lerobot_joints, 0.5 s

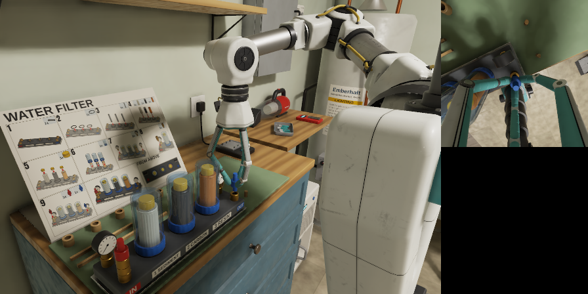R joints 122 40 -111 121 -71 80 32, 368 -94 96, -3 -3 -100, -73 -68 4, 16, tips 0 -13 199, 14 9 199, -11 7 199. Torso joints 324. Base. Camera -37 363 433, 66 -65 -38, -70 -71 2
{"j1.pos": 121.9, "j2.pos": 40.3, "j3.pos": -110.9, "j4.pos": 121.4, "j5.pos": -71.4, "j6.pos": 80.1, "j7.pos": 32.2, "grip.pos": 9, "thumb_x.pos": 0.0, "thumb_y.pos": -13.0, "thumb_z.pos": 198.7, "index_x.pos": 14.2, "index_y.pos": 8.7, "index_z.pos": 199.2, "middle_x.pos": -10.7, "middle_y.pos": 7.0, "middle_z.pos": 198.9, "t1.pos": 324.1, "forward.pos": 0.0, "left.pos": 0.0, "turn_left.pos": 0.0}

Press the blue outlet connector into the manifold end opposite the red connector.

{"j1.pos": 120.4, "j2.pos": 40.1, "j3.pos": -111.7, "j4.pos": 121.8, "j5.pos": -73.3, "j6.pos": 78.8, "j7.pos": 32.8, "grip.pos": 7, "thumb_x.pos": 0.0, "thumb_y.pos": 6.0, "thumb_z.pos": 191.8, "index_x.pos": -13.7, "index_y.pos": -7.4, "index_z.pos": 186.2, "middle_x.pos": 15.4, "middle_y.pos": -6.9, "middle_z.pos": 186.9, "t1.pos": 324.1, "forward.pos": 0.0, "left.pos": -0.1, "turn_left.pos": 0.0}
